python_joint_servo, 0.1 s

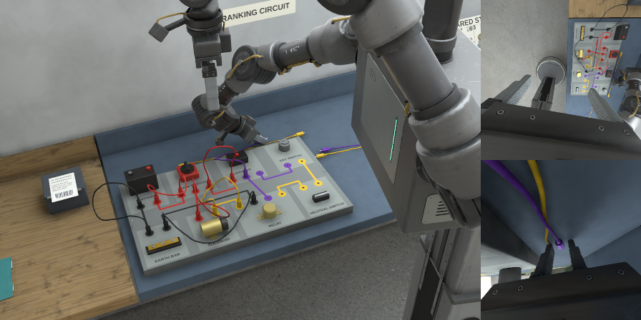R joints 58 42 -126 39 -75 9 69, 285 -657 19, -62 -31 -72, 45 -89 0, 28. L joints 153 -16 -129 81 -31 67 -157, 450 -80 590, 0 0 -100, 0 -100 0, 110. Torso joints 933. Base. Camera 470 828 1135, -6 -78 -63, -99 12 -5
right.servo_j([1.015, 0.732, -2.202, 0.675, -1.303, 0.165, 1.200])
right.gripper.move(0.028)
left.servo_j([2.669, -0.278, -2.258, 1.410, -0.536, 1.175, -2.739])
left.gripper.move(0.110)
torso.move(0.933)
base.move(0.000, 0.000, 0.000)

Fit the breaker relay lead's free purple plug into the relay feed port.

right.servo_j([1.008, 0.726, -2.205, 0.658, -1.298, 0.173, 1.193])
left.servo_j([2.668, -0.282, -2.259, 1.405, -0.536, 1.178, -2.739])
